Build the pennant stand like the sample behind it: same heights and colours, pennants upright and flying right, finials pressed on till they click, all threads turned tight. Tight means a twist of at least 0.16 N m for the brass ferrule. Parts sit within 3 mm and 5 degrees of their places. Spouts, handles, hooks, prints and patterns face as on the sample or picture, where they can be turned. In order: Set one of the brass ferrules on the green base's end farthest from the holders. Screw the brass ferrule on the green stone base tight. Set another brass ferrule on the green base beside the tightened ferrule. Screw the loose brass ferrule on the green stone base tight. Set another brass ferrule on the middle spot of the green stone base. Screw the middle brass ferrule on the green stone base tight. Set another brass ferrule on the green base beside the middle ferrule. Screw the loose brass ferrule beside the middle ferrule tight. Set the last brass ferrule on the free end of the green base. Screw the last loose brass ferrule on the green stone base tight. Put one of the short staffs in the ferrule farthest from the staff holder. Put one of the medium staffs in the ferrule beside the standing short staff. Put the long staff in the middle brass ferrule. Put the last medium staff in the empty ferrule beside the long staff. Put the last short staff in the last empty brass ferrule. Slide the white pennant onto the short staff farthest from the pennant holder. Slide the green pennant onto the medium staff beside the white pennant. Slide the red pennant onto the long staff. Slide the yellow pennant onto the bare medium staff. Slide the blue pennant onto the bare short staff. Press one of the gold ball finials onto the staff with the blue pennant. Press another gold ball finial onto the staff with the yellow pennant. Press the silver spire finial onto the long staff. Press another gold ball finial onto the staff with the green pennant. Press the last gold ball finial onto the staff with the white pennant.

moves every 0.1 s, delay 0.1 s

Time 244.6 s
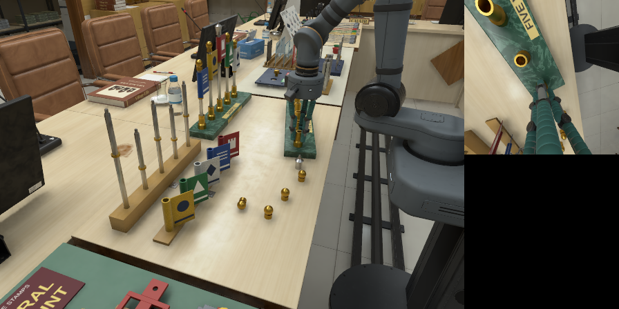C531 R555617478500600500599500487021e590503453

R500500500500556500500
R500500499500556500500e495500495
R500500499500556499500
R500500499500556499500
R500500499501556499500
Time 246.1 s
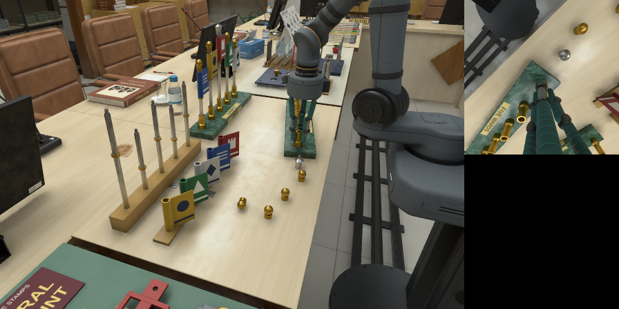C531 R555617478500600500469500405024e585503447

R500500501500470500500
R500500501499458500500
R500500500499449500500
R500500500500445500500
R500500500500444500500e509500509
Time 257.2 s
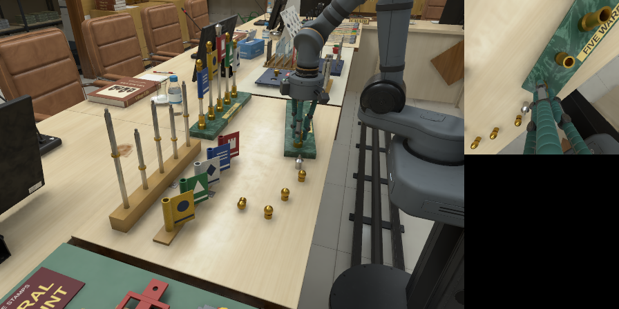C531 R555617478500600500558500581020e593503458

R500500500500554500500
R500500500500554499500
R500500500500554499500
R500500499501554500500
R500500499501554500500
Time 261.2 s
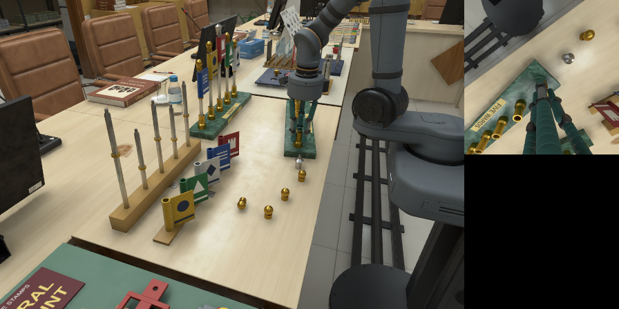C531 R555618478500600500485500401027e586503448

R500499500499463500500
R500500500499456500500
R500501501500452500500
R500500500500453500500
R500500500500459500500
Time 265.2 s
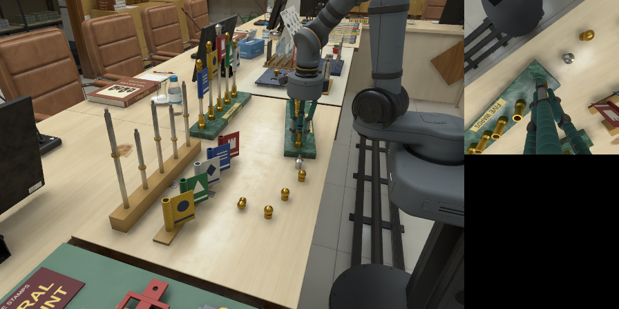C531 R555618478500600500485500401020e586504448

R500500500500457500500
R500500500500448500500
R500500500500445500500
R500500500499445500500
R500500500499445500500
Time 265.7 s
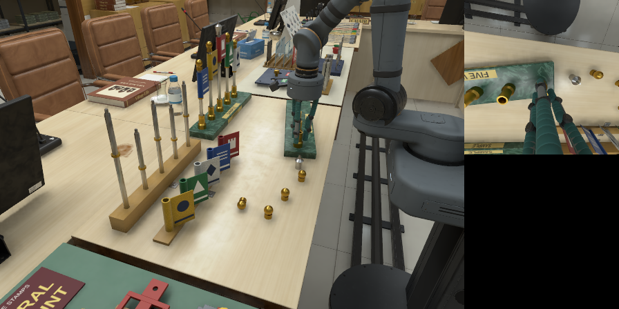C531 R555617478501600500557500418027e588503450

R500500500499444500500
R500500500499444500500
R500500500499445500500
R500500500499445501500
R500500500499445501500
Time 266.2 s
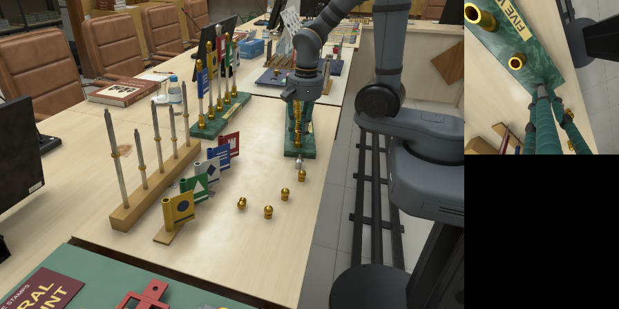C531 R555618478501600500599499516027e591503455

R500500501500445500500
R500500501500446500500
R499500500499453500500
R500500500499465500485
R500500500
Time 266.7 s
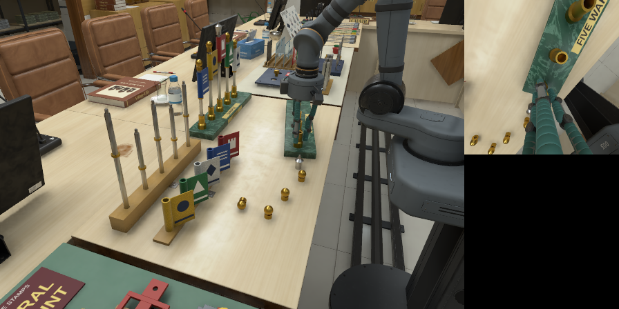C531 R555617478500600500546500589027e593503459

R500500500500500500500
R500500500500515500500
R500500500500525500500
R500500500500536500500
R500500500500545500500
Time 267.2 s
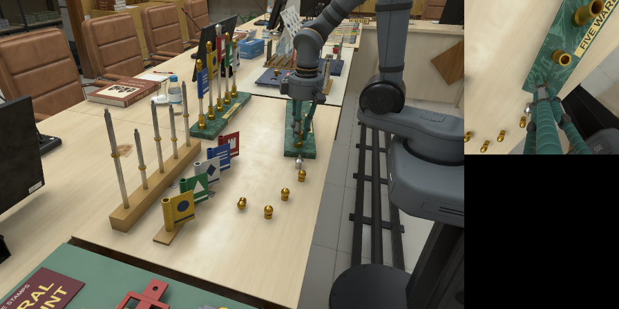C531 R555618478500600500555500584020e593503458

R500500500500548500500
R500500499501549500500e498500495
R500500499501551500500
R500499500501550500500
R500499500500550500500
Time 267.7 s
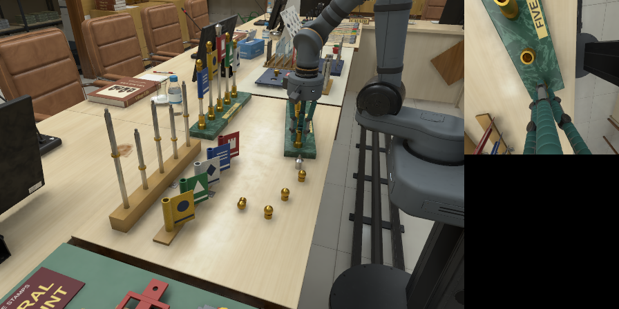C531 R555618478500600500599500514021e591503456

R500500500500549500500
R500500499500549500500
R500500499501548499500
R500500500500548500500
R500500499500543500500
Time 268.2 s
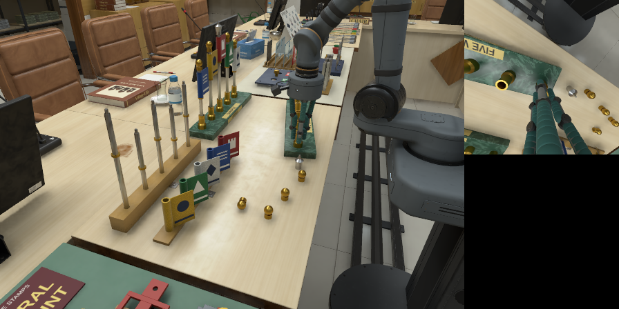C531 R555618478500600500567500426021e588503451

R500500500500536500500
R500500500500531500500
R500500499500527500500
R500500499500522500500
R500499499500518500500
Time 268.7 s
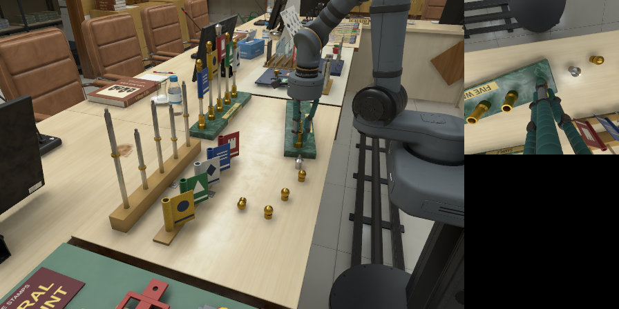C531 R555618478500600500519500402020e587503449

R500499499500515500500
R500499499500513500500
R500499499500512500500
R500500499500509500500
R500500499500507499500
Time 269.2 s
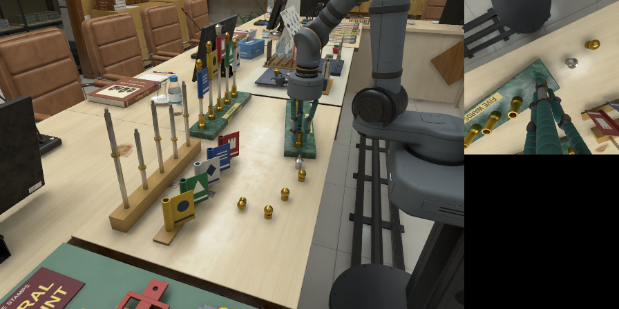C531 R555618478500600500495500400021e586504448

R500500499500506499500
R500500499500505500500
hold
R500500499500501500500
R500500499500501500500
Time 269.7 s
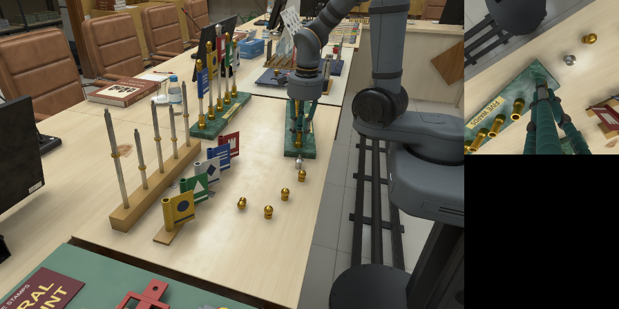C531 R555618478500600500486500401021e586504448

hold
hold
R500499499500501500500
R500499499500503500500
R500500499500504500500
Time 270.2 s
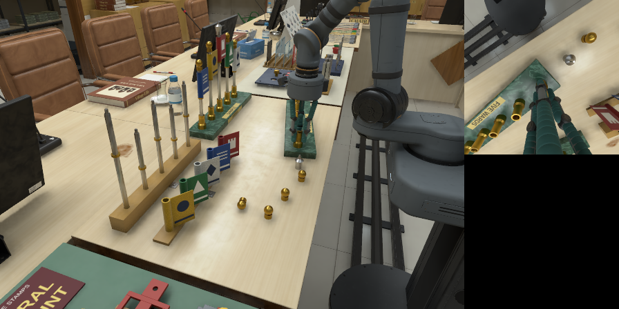C531 R555618478500600500484500401021e586504447

R500500499500504500500
R500500500499503500500
R500500500499502500500
hold
R500499499500501500500
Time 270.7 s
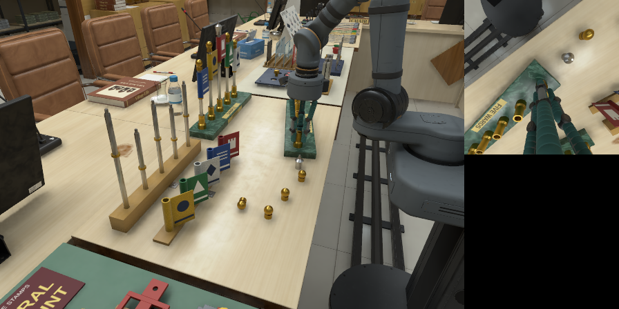C531 R555618478500600500478500402020e586504448

hold
hold
R500500499500497500510
R500500500500492500506
R500499500500481500500
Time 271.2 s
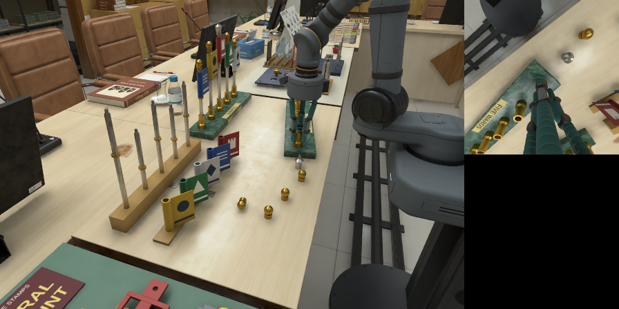C531 R555618478500600500478500402020e586504448

R500500500500470500500
R500500500500458500500
R500500500500449500500
R500500500499445500500
R500500500499445500500
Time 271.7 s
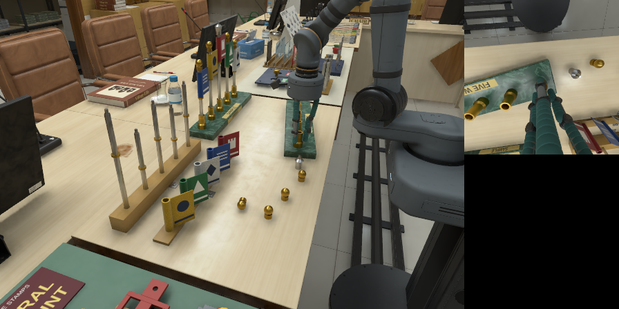C531 R555617478500600500539500408027e587503449

R500500500499445500500
R500500500500445500500
R500500500500445500500
R500500500499444500500e508500512
R500500500499444500500
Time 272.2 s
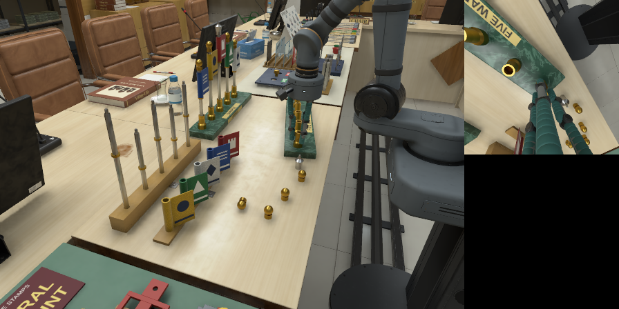C531 R555617478501600500600499495027e591503454

R500500501499445500500
R500500500499445500500
R500500500499446500500
R500500500499454500500
R500500500499465500485
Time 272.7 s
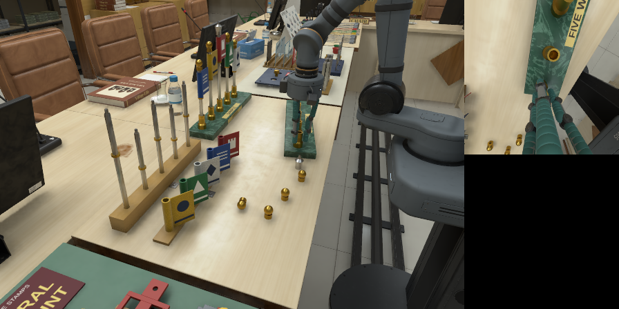C531 R555617478501600500564499577027e593503458

hold
R500500500500500500500
R500500500500515500500
R500500500500526500500
R500500500500537500500
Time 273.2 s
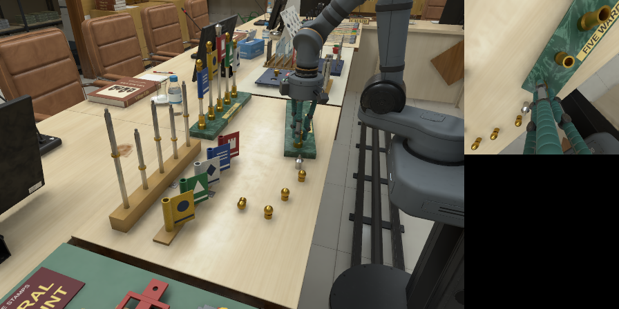C531 R555617478501600500546500589021e594503459

R500500500500545500500
R500500500501549501500
R500500500501549500500
R500500499501550500500
R500500500500549500500
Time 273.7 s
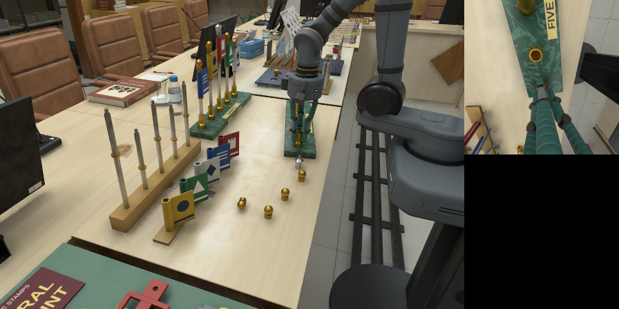C531 R555617478500600500595500531021e592503456

R500500500500549500500
R500500500500550500500
R500500499501549499500
R500500499501548500500
R500500500500547500500
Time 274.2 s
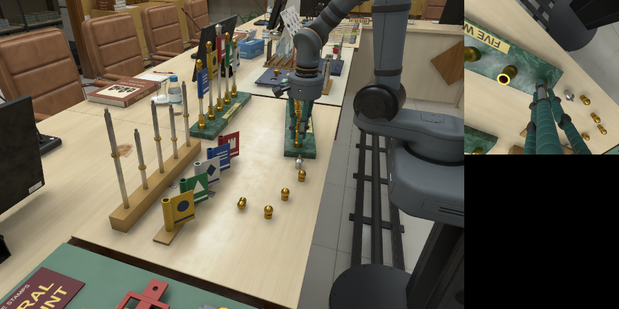C531 R555618478501600500579500439022e588503451

R500500500500542500500
R500500500500536500500
R500500500500532500500
R500500499500527500500
R500500499500522500500
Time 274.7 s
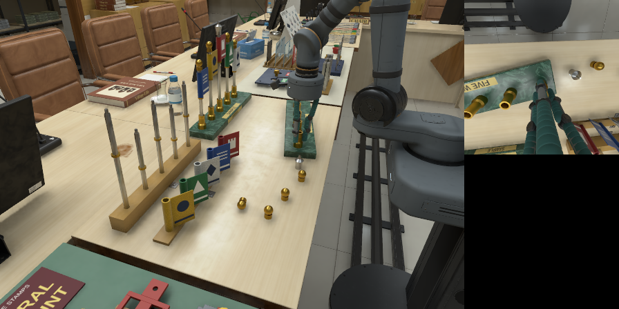C531 R555618478500600499523499403021e586504449

R500499499500518500500
R500499499500515500500
R500500499500513500500
R500500499500510500500
R500500499500508500500
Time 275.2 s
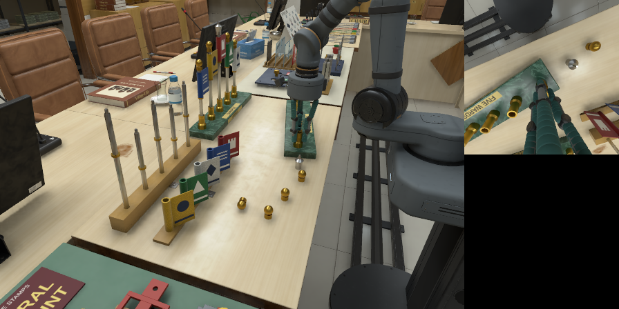C531 R555618478500600500498500400021e586504448

R500500499500507500500
R500500499500505499500
R500500499500504499500
R500500500500503500500
hold
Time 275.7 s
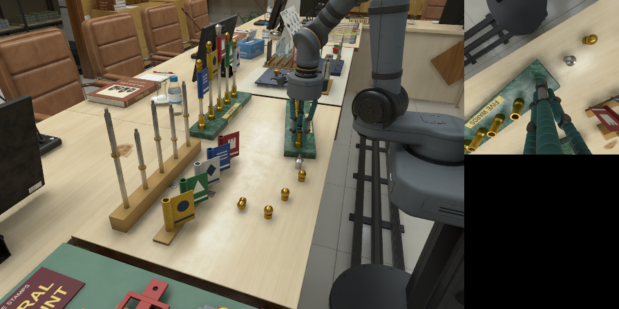C531 R555618478501600500487500401021e585504447

hold
R500500499500502500500
R500500499500504500500
R500500499500504500500
R500500500500503500500
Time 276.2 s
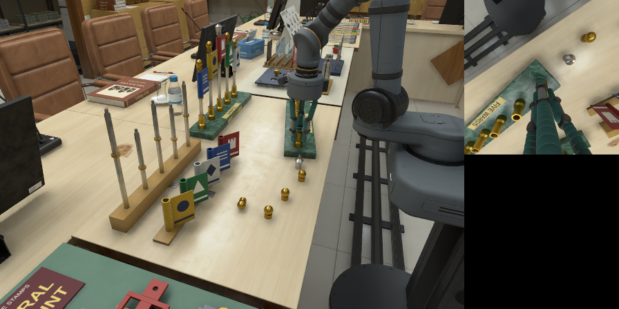C531 R555618478500600500482500402021e585504447

R500500500500503500500
R500500500500503500500
hold
hold
R500500499500502500500
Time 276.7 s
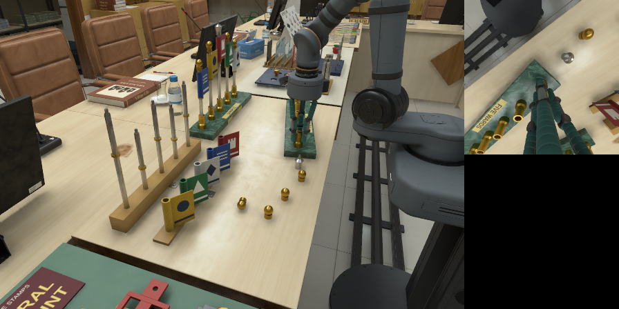C531 R555618478500600500478500402020e585504447

R500500499500503500500
R500500499500504500500
R500500499500504500500
R500500500500503500500
R500500500499503500500
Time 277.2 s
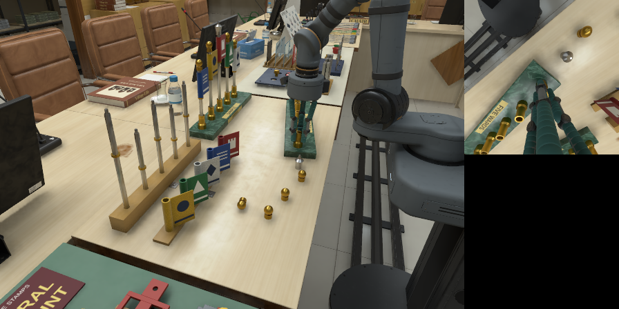C531 R555618478500600500473500404020e585504447

hold
hold
R500500499500502500500
R500500499500503500500
R500500499500504500500
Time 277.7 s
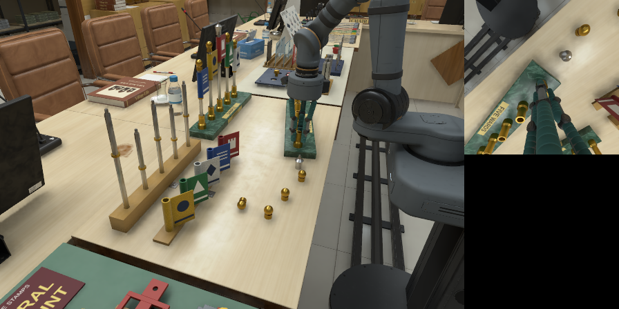C531 R555618478500600500470500405020e585504447

R500500499500504500500
R500500499500504500500
R500500499500504500500
hold
hold
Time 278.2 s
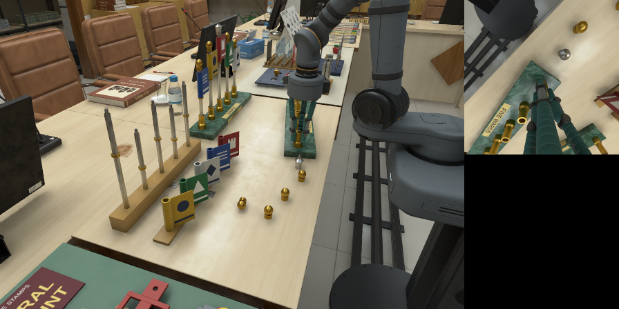C531 R555618478500600500465500406020e585504447

R500500499500501500516
hold
hold
hold
hold
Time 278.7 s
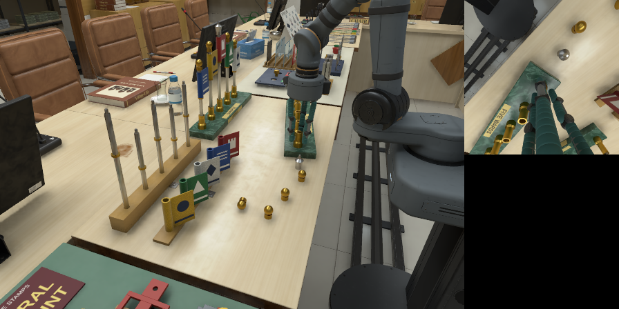C531 R555618478500600500463500407036e585504446

hold
R500491501
R499481500499500500506
R491474498498500502500
R481473496497501504500
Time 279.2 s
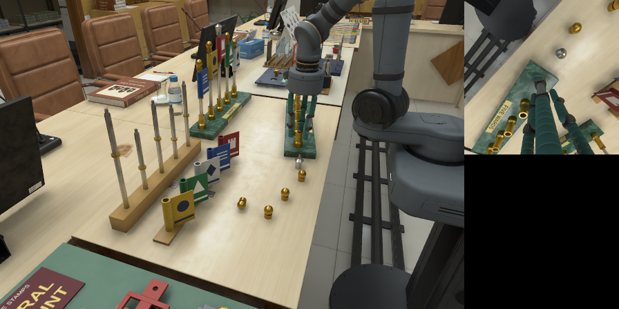C531 R554611477499600499463499407042e588503444

R466477493495502508500e503499502
R454483490493503512500e497500508
R449486489492503513500e492501509
R448486488492503513500e490502509
R447486487492503514500
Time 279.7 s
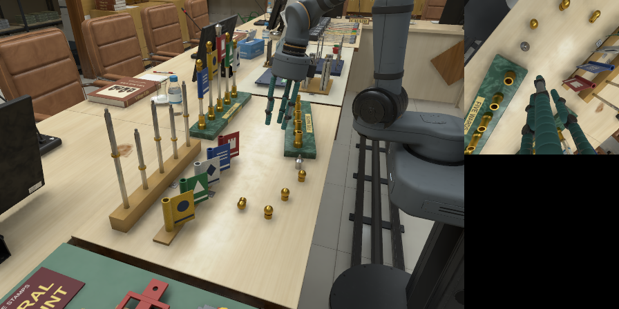C531 R531601472480597488461481410042e586504446

R447486488491503514500
R447486488491503514500
R447485489491503514500
R448485488492503515500
R448485488492503514500
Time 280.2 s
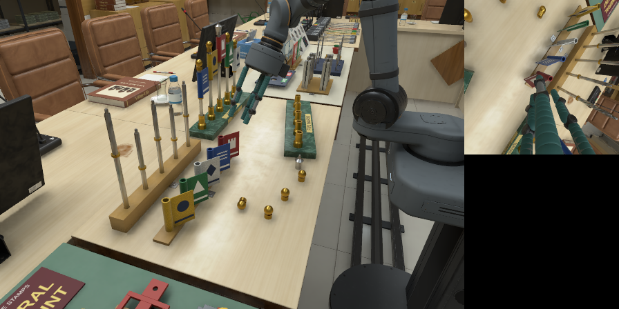C531 R503593466457587476464459416042e578506451

R448485488491503514500
R448485489491503514500
R449485490491503513500
R453486490492502512500
R463490492493502510500
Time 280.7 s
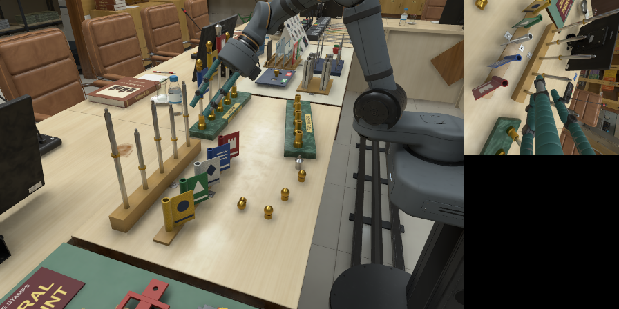C531 R477585460439571465472439426042e567510456

R475493495495502508500
R486495497
R494498499
hold
R499500500500500501500
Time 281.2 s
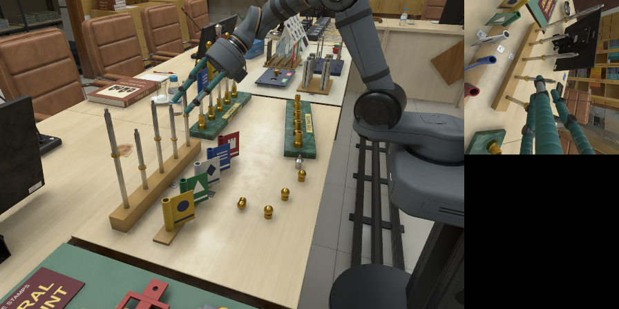C531 R470583459433565463475434429042e564512457

hold
hold
R496504498
R492508496499500500500
R486513493
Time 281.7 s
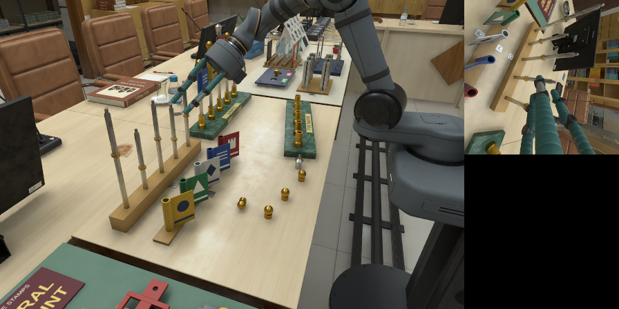C531 R468585458433564463475434429042e563513457

R482516491
R482516490
R485514492
R489510494
R493507496
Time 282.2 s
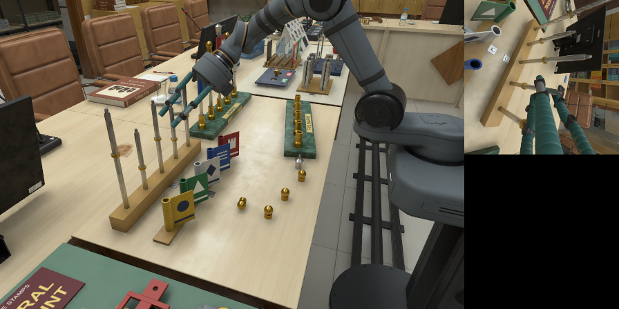C531 R460592454433564462476433430042e555517457

R496504498
R499501500
hold
R501500500500500500472
R500500500
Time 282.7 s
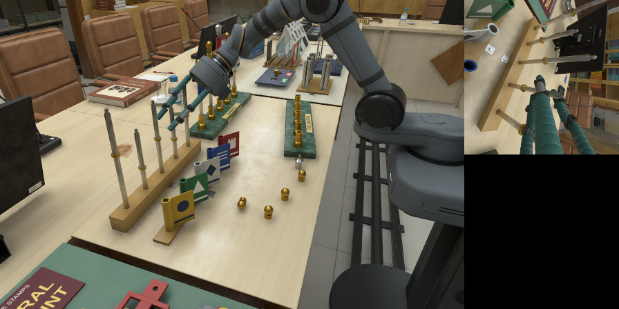C531 R459593453433564463476433429042e554518456

hold
hold
hold
hold
hold
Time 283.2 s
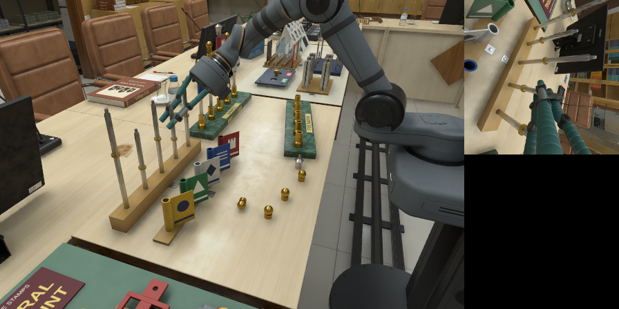C531 R459593453433564463476434429019e554518456

hold
R500500500500500500494
hold
hold
hold
hold
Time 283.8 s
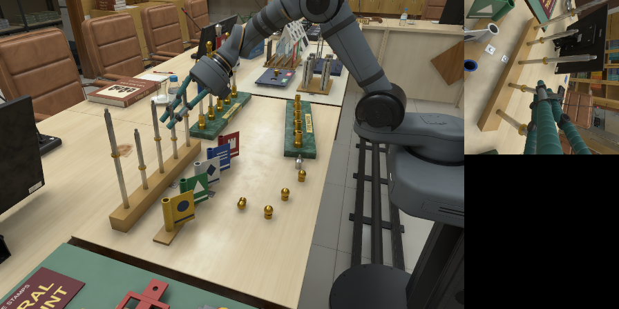C531 R459593453433564463475434429018e554518456

R500490500
R500479500
R500465500
R503457501
R517460500500501500500
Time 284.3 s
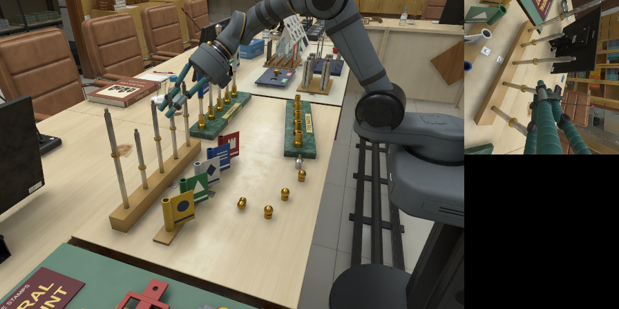C531 R459580453433565463475434429018e558514455

R533469500
R544477501499501500500
R547484506499501500500
R545490515499502499500
R542494525
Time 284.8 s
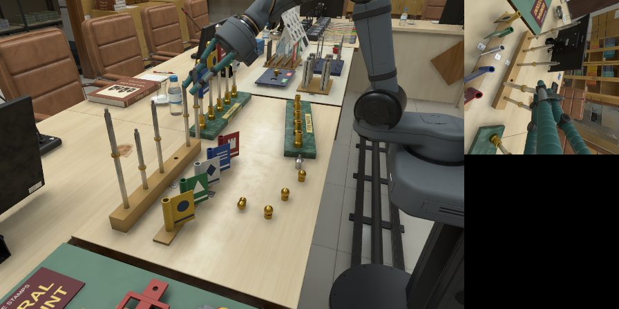C531 R480568456431563465473433431018e578505449

R539498535500501499500
R536500541499501500500
R535501543499501500500
R535501544500502499500
R534501544500502499500
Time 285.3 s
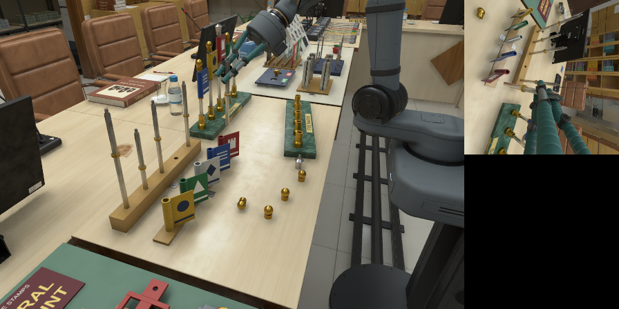C531 R500567477430564467471433432018e588504457

R535501543
R535501544499501500500
R534501544499502500500
R534500543500502500500
R534500542500502500500
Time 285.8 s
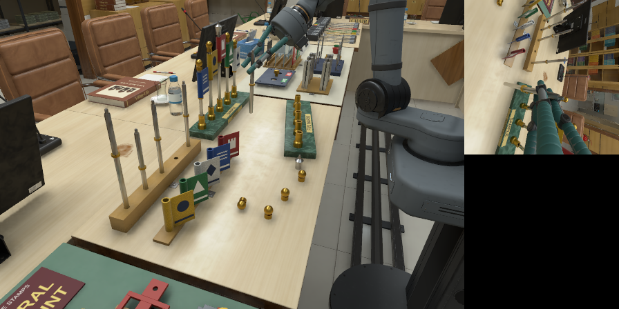C531 R517567497430564469469432433018e593505468

R534500543500502500500
R534501543500502500500
R534500543500502500500
R534500543500503500500
R534500543
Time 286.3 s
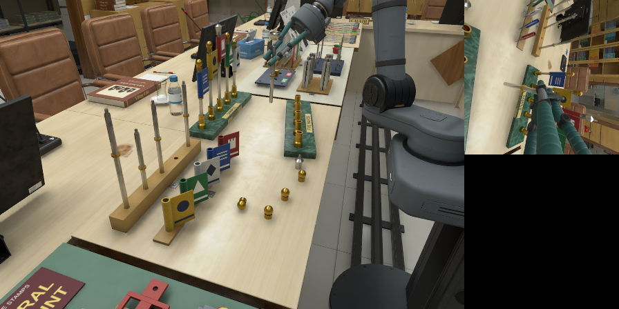C531 R537567523428564472466433435018e603508488

R534500542499502501500
R534501543499502501500
R534501543500503501500
R534500543
R533500542500502500500
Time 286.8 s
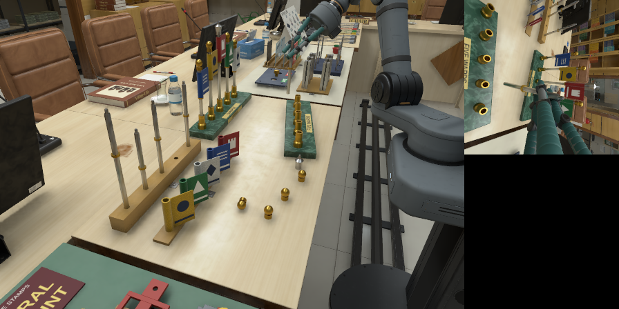C531 R556568545427563473464432436018e614516507

R531502540500503500500
R527506535500503501500
R518510522
R508514510
R501511502500501500500
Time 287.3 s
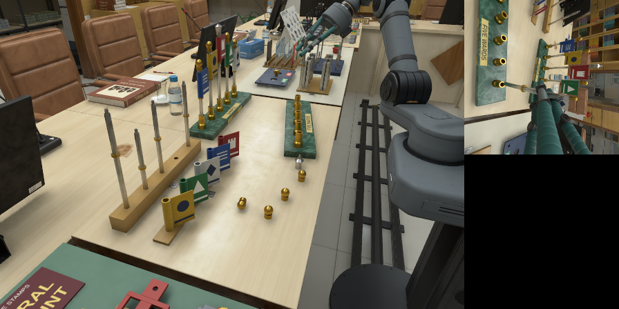C531 R568572560426562475463431438018e623525520

R499505500
hold
hold
hold
hold
R499502500
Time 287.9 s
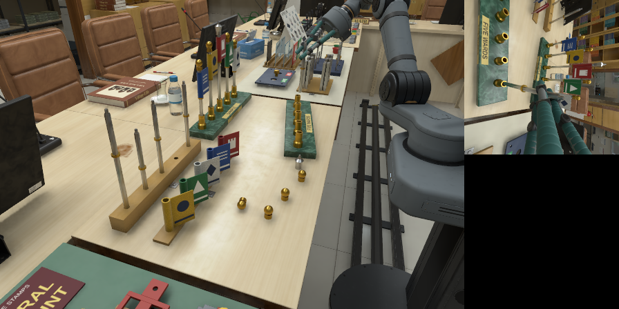C531 R568573560426563475462431438018e622525520

R498504500500500501500
R497505500
R497505501499500501500
R498505501
R500505500
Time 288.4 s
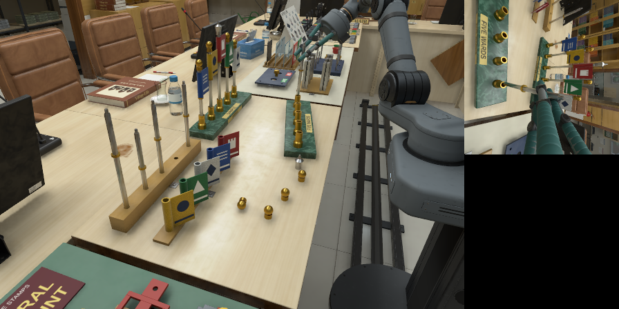C531 R566576561425561475463430439018e622526521

R501505500
R500505500
R500500500
hold
hold
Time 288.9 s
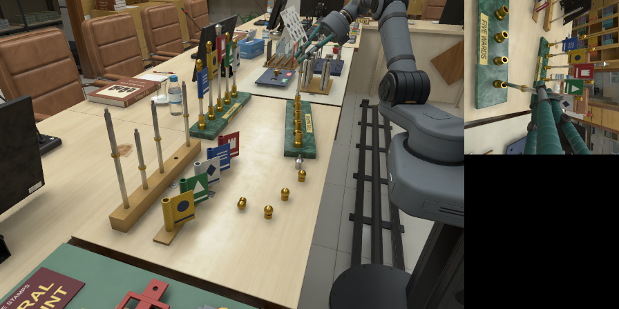C531 R567577561425561475463430439018e622526520

hold
hold
hold
R500498500
R500496500
R500495500500500501500
